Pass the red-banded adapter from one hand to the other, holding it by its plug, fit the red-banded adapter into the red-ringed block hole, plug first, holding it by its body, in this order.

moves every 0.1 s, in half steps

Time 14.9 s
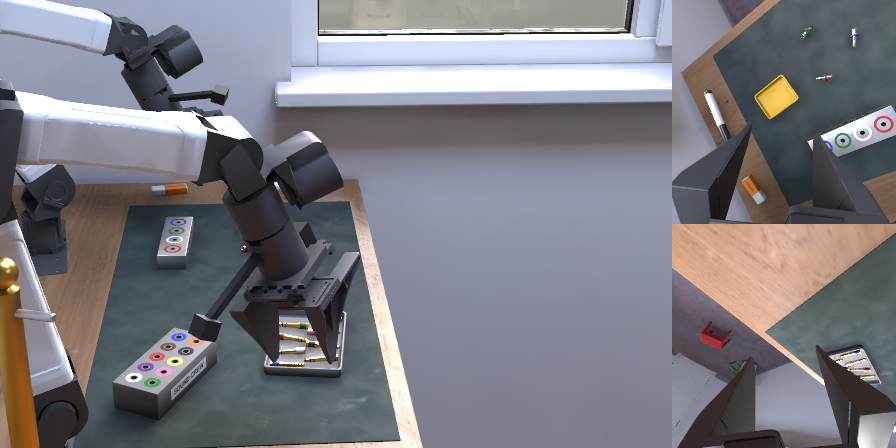C526 R492668506535593511418525551075 L453669651545589504443532424075

hold
L508500489502504500500
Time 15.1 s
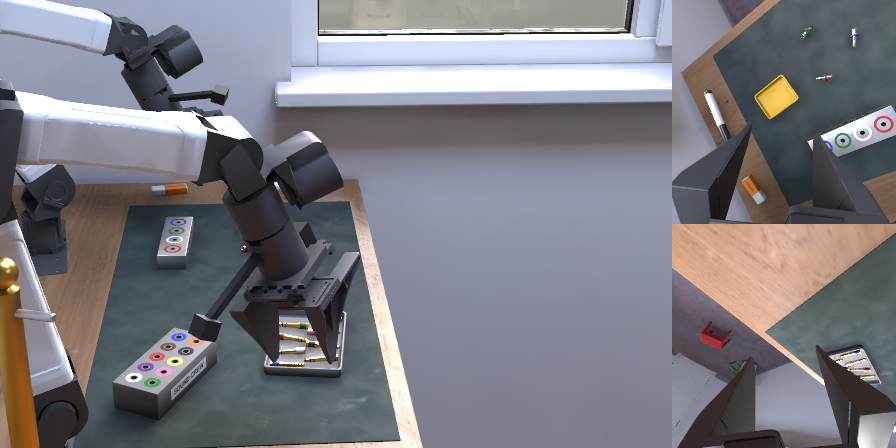C526 R492668506535593511418525551075 L453669651545589504443532425075

L518500472504508501497
L528500449506518501500
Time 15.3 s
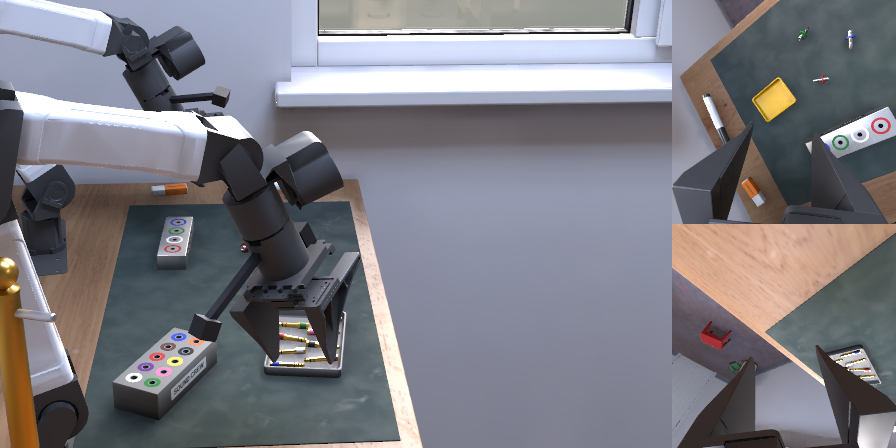C526 R492668506535593511418525551075 L454669648545589503440533427072

L537500429508530501500
L543498415510538499500
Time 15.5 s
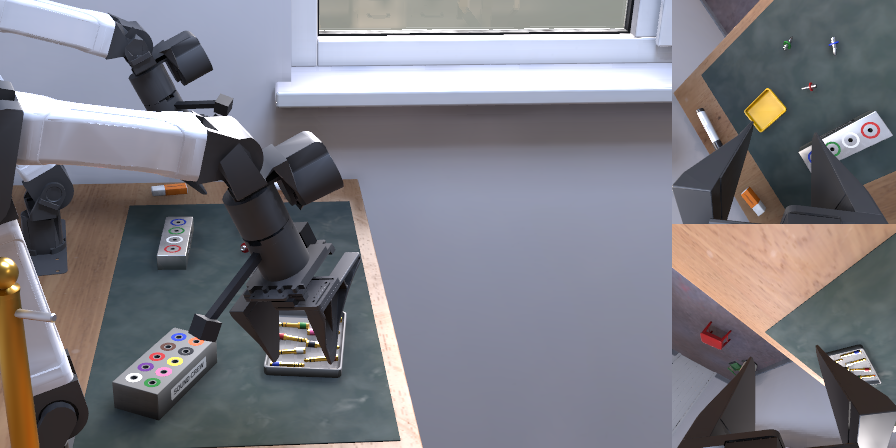C526 R492668506535593511418525551075 L456670643544590501435533431072

L547496410512540500495
L550498404514542500500
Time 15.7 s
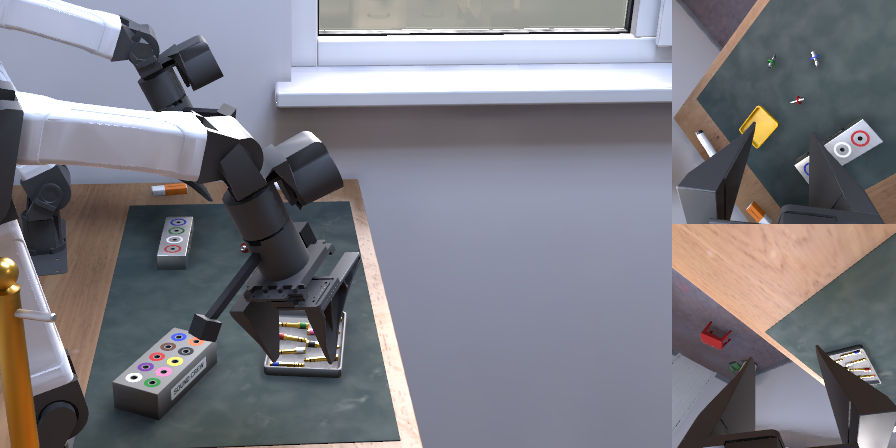C526 R492668506535593511418525551075 L460670633543590498425535443067

L551500398516542500497
L552502392518542501500
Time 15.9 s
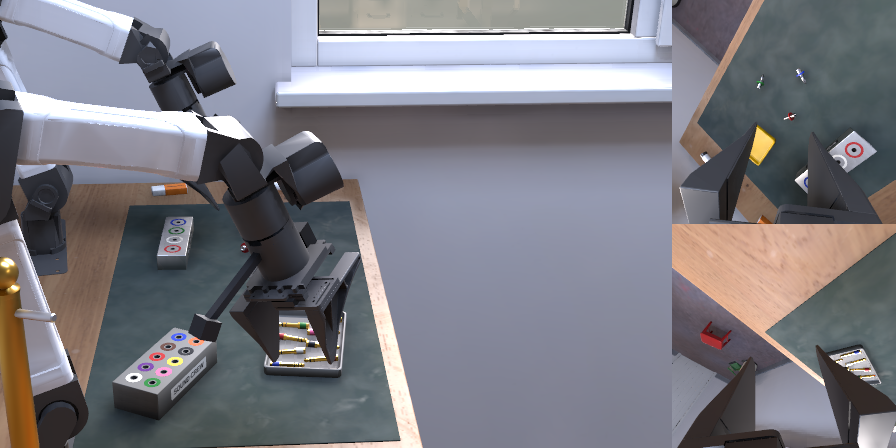C526 R492668506535593511418525551075 L464671625542590497419537455064

L550500390520540501497
L545502397522540503500
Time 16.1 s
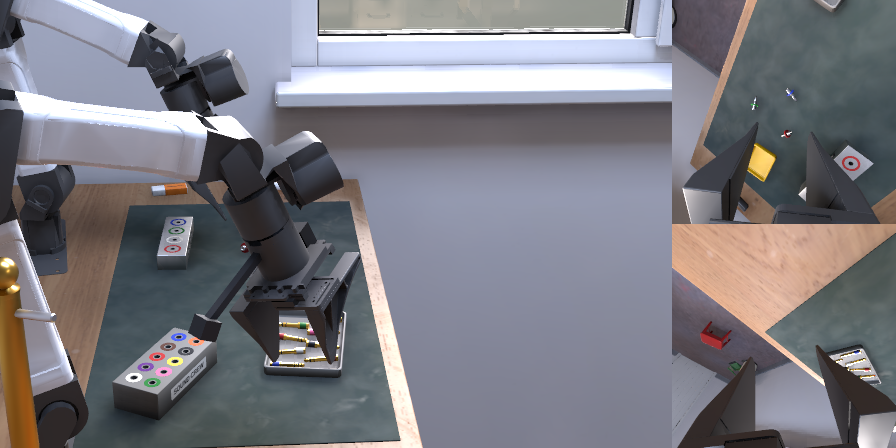C526 R492668506535593511418525551075 L467671615541591497414538467061

L538504406522542503497
L528506417520544505500
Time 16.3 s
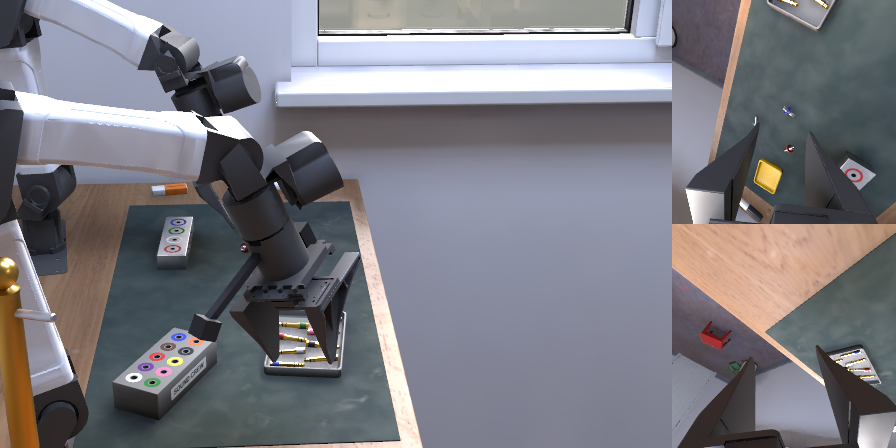C526 R492668506535593511418525551075 L470671608541591498410539480058

L525506423520546505500
L525506429518546505500
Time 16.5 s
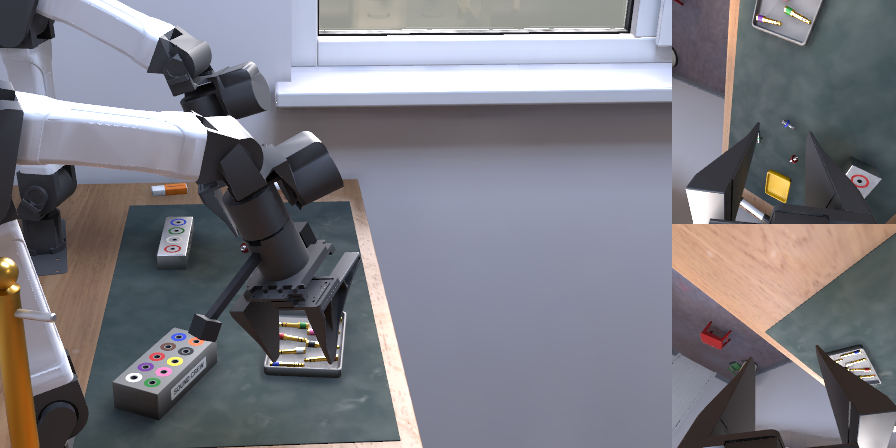C526 R492668506535593511418525551075 L472672601539592497408539494058

L524508435518544505495
L523510441518544505500
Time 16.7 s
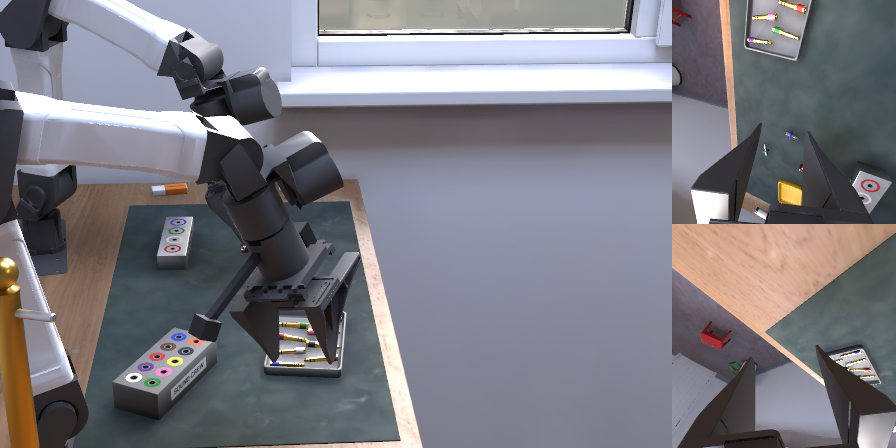C526 R492668506535593511418525551075 L474672596538593496408538508053

L522512445518544505497
L522512449518546503500
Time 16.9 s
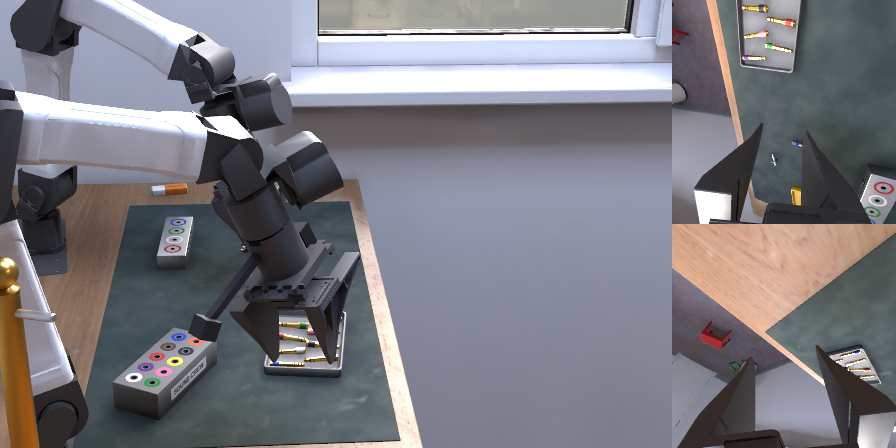C526 R492668506535593511418525551075 L476673591536593496409536521050

L519512450518546503497
L517510450516546502500
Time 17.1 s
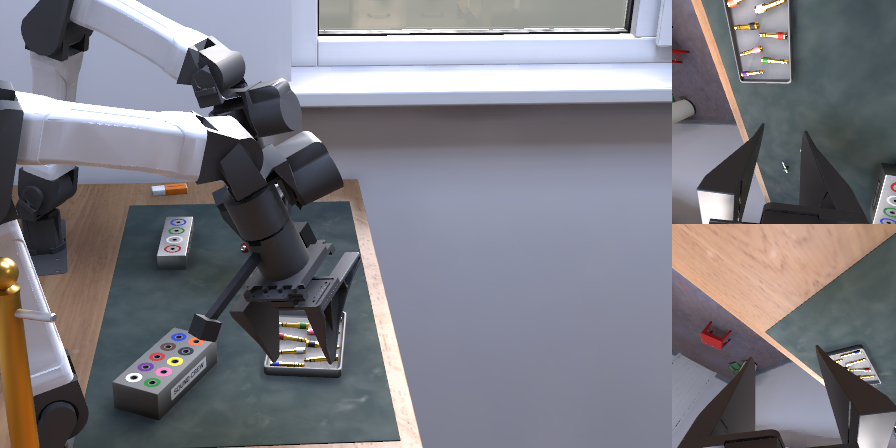C526 R492668506535593511418525551075 L478674587536593495413535535047

L517510452516544502497
L517510454516544502500
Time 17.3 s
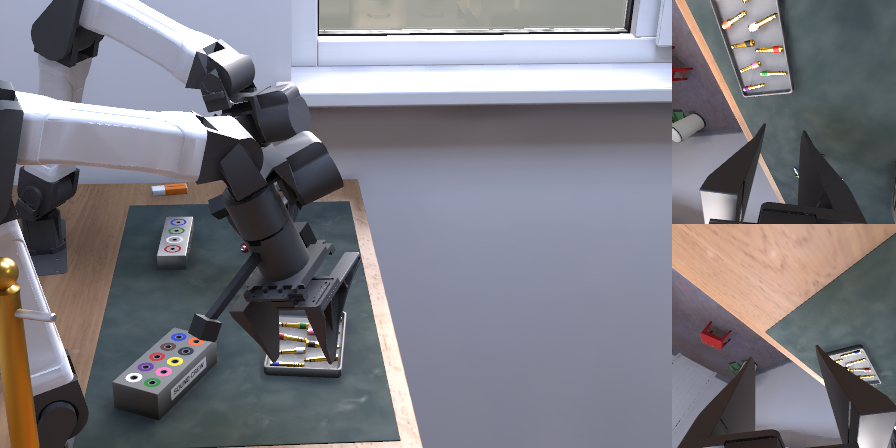C526 R492668506535593511418525551075 L479674583535594494418533547044

L517512456518544503500
L517512456518544501500
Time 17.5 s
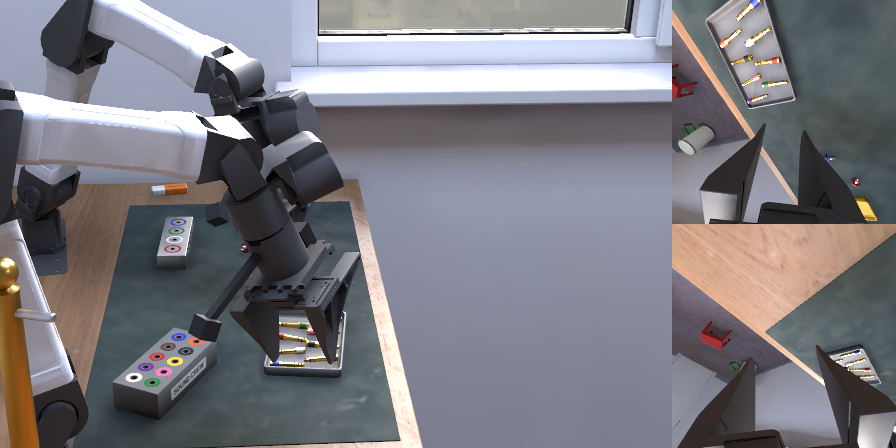C526 R492668506535593511418525551075 L481675580534594494425530558044

L517512456518546501495
L516512460516546500500
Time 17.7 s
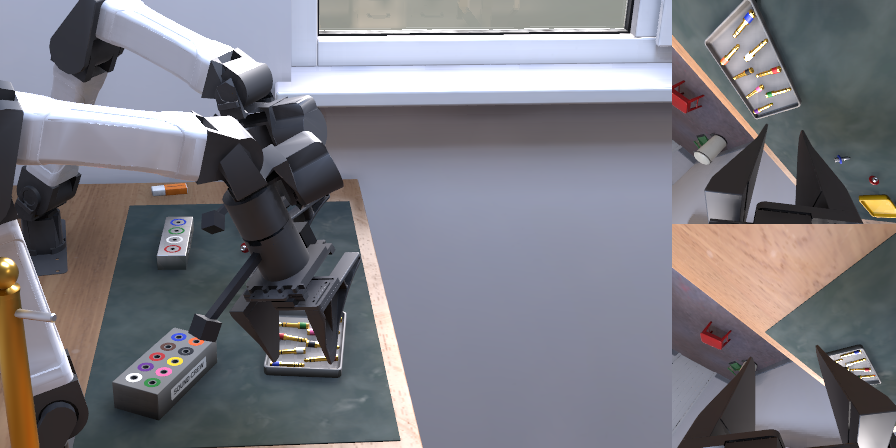C526 R492668506535593511418525551075 L482676576533594494433528569039

L515512464516546502497
L513514468516544502500
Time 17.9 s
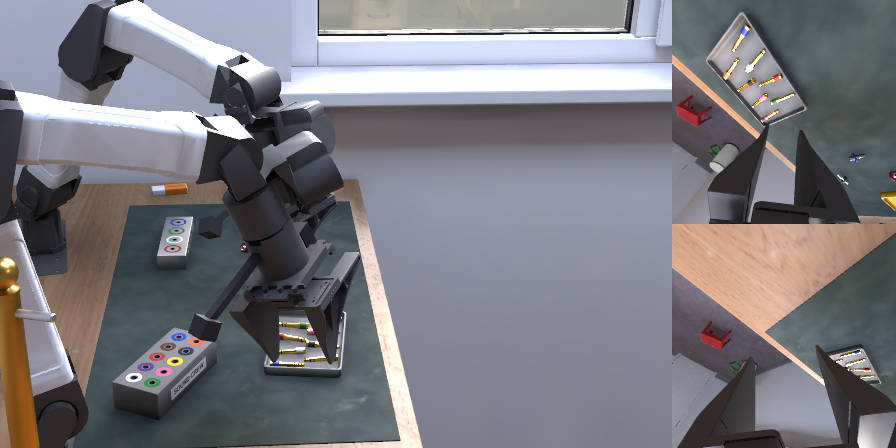C526 R492668506535593511418525551075 L484676573532594494443525578036

L511514469516544500497
L508514471516544500500
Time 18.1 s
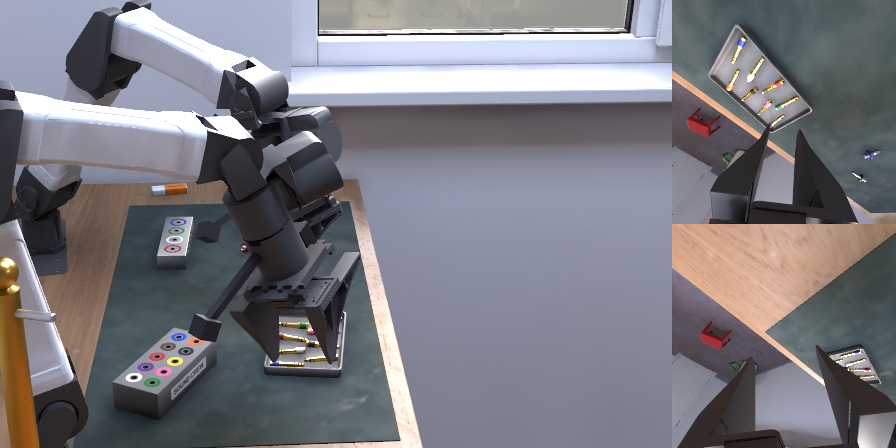C526 R492668506535593511418525551075 L484677571532595494450522584033

L508514473516546500497
L508516473516546500500
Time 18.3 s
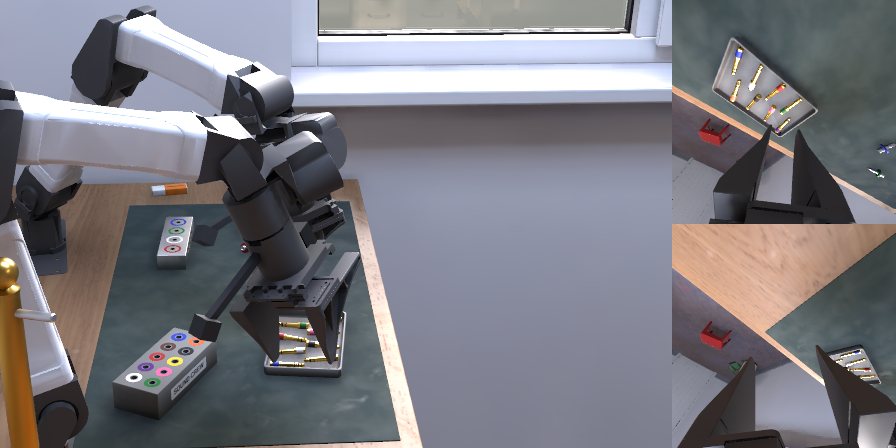C526 R492668506535593511418525551075 L485678568531595493465518592030

L508516475516546500500
L507518477516544500500
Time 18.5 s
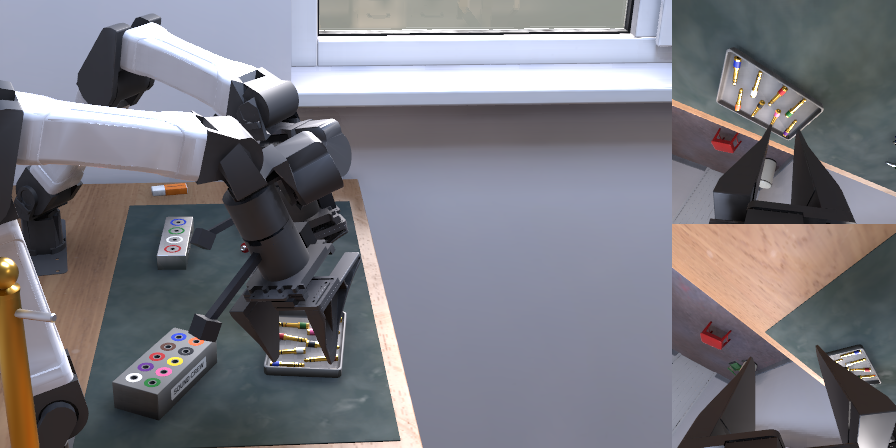C526 R492668506535593511418525551075 L486679566531595493478514596030

L507518479518544499495
L507520481518544499500
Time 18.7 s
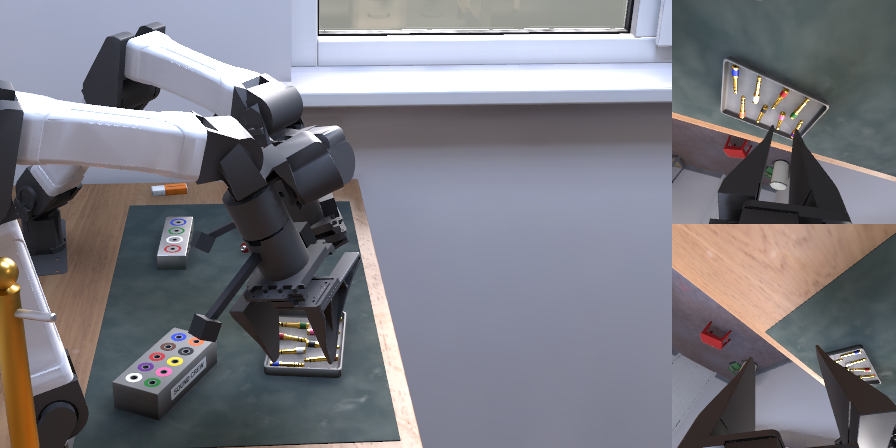C526 R492668506535593511418525551075 L487680564531595494490510599025

L505520482516546498497
L504518486514542500500
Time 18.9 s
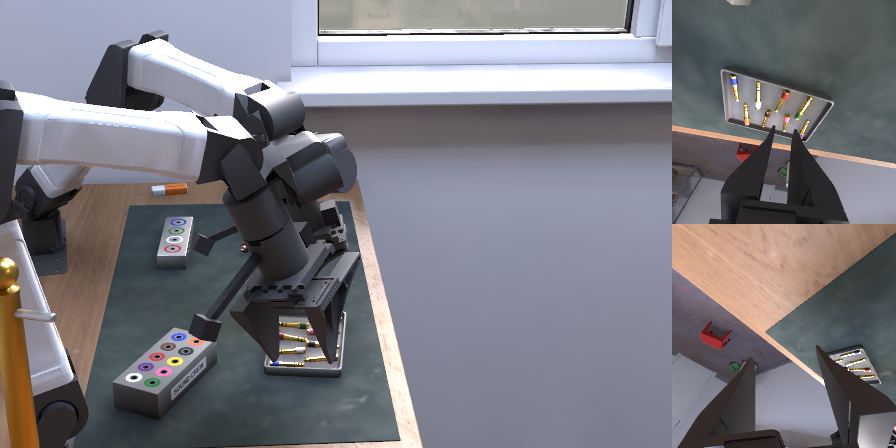C526 R492668506535593511418525551075 L487681563531595493503506600022

L501518492514538500500
L503516492512530500500
